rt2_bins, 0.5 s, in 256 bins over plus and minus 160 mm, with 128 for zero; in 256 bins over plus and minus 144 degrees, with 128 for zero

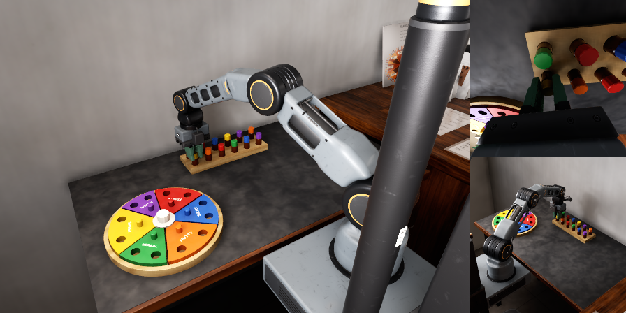R 629 163 58, 0 1 -100, 10 -100 -1, 19. Base. Camera -251 493 621, 74 -41 -53, -50 -87 -3

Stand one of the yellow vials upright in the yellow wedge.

0 115 153 170 128 128 129 255 128 128 128
